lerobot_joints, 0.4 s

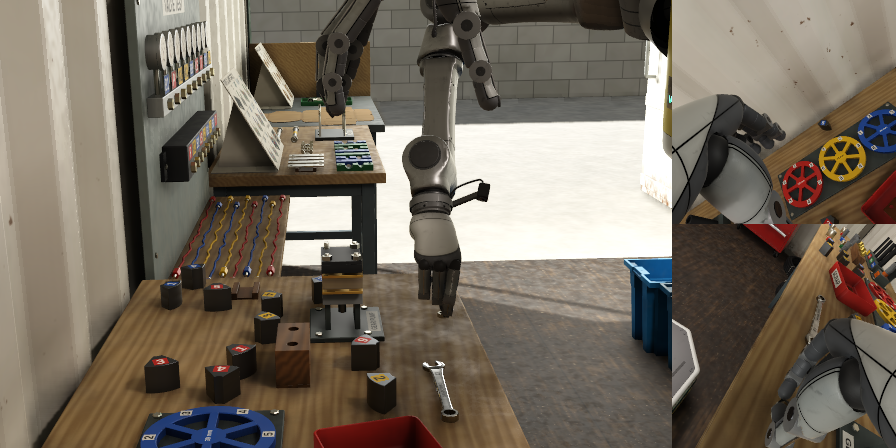R joints 72 69 -127 116 -28 5 76, 396 -204 877, 0 0 -100, 5 100 0, 0, tips 18 39 123, 19 62 124, 7 48 71, -11 46 63. L joints 84 102 -65 121 -92 67 -136, 499 342 1266, 0 0 -100, -100 0 0, 104, tips 9 10 133, 25 -112 135, 6 -113 135, -11 -113 131. Torso joints 831. Base. Camera 571 1071 1349, -1 -97 -25, -100 2 -2
{"right_j1.pos": 71.6, "right_j2.pos": 68.6, "right_j3.pos": -126.7, "right_j4.pos": 116.2, "right_j5.pos": -28.2, "right_j6.pos": 4.5, "right_j7.pos": 76.0, "right_grip.pos": 0, "right_thumb_x.pos": 17.7, "right_thumb_y.pos": 39.3, "right_thumb_z.pos": 122.9, "right_index_x.pos": 18.7, "right_index_y.pos": 61.9, "right_index_z.pos": 124.3, "right_middle_x.pos": 6.8, "right_middle_y.pos": 47.6, "right_middle_z.pos": 70.7, "right_ring_x.pos": -10.7, "right_ring_y.pos": 45.6, "right_ring_z.pos": 62.6, "left_j1.pos": 84.2, "left_j2.pos": 102.3, "left_j3.pos": -65.5, "left_j4.pos": 121.5, "left_j5.pos": -91.8, "left_j6.pos": 67.5, "left_j7.pos": -135.8, "left_grip.pos": 100, "left_thumb_x.pos": 8.8, "left_thumb_y.pos": 9.9, "left_thumb_z.pos": 133.1, "left_index_x.pos": 24.9, "left_index_y.pos": -112.5, "left_index_z.pos": 134.8, "left_middle_x.pos": 6.5, "left_middle_y.pos": -112.6, "left_middle_z.pos": 135.3, "left_ring_x.pos": -11.4, "left_ring_y.pos": -113.1, "left_ring_z.pos": 131.3, "t1.pos": 830.5, "forward.pos": 0.0, "left.pos": 0.0, "turn_left.pos": 0.0}

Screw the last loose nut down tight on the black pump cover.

{"right_j1.pos": 74.0, "right_j2.pos": 67.9, "right_j3.pos": -127.7, "right_j4.pos": 115.1, "right_j5.pos": -29.1, "right_j6.pos": 9.1, "right_j7.pos": 74.3, "right_grip.pos": 0, "right_thumb_x.pos": 17.7, "right_thumb_y.pos": 44.3, "right_thumb_z.pos": 121.0, "right_index_x.pos": 19.3, "right_index_y.pos": 57.6, "right_index_z.pos": 122.2, "right_middle_x.pos": 6.7, "right_middle_y.pos": 47.7, "right_middle_z.pos": 70.8, "right_ring_x.pos": -10.7, "right_ring_y.pos": 45.7, "right_ring_z.pos": 62.7, "left_j1.pos": 84.1, "left_j2.pos": 102.3, "left_j3.pos": -65.5, "left_j4.pos": 121.4, "left_j5.pos": -91.8, "left_j6.pos": 67.4, "left_j7.pos": -135.9, "left_grip.pos": 100, "left_thumb_x.pos": 8.8, "left_thumb_y.pos": 9.9, "left_thumb_z.pos": 133.1, "left_index_x.pos": 24.9, "left_index_y.pos": -112.5, "left_index_z.pos": 134.8, "left_middle_x.pos": 6.5, "left_middle_y.pos": -112.6, "left_middle_z.pos": 135.3, "left_ring_x.pos": -11.4, "left_ring_y.pos": -113.1, "left_ring_z.pos": 131.3, "t1.pos": 830.6, "forward.pos": 0.0, "left.pos": 0.0, "turn_left.pos": 0.0}
